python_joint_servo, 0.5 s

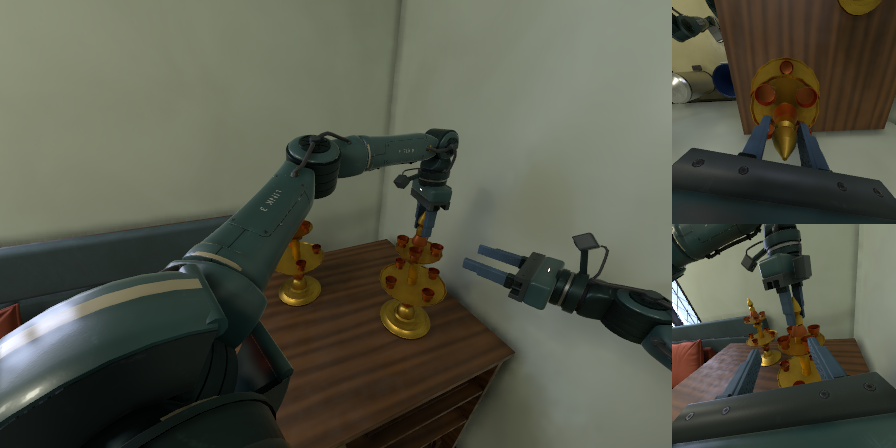R joints 73 9 -74 61 -31 40 -81, 564 160 343, 3 100 -7, 100 -3 0, 65. L joints 112 31 -115 51 -67 92 160, 600 305 340, 0 -1 -100, 59 80 -1, 37. Torso joints 442. Base. Head 49 27. Camera 90 69 619, 59 67 -46, 75 -66 0
right.servo_j([1.269, 0.164, -1.292, 1.066, -0.541, 0.701, -1.410])
right.gripper.move(0.065)
left.servo_j([1.951, 0.545, -2.003, 0.897, -1.170, 1.601, 2.793])
left.gripper.move(0.037)
torso.move(0.442)
base.move(0.000, 0.000, 0.000)
head.move(0.849, 0.479)

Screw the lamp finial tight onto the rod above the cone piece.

right.servo_j([1.269, 0.165, -1.292, 1.068, -0.541, 0.700, -1.409])
left.servo_j([1.954, 0.545, -2.009, 0.898, -1.164, 1.599, 2.907])
left.gripper.move(0.000)
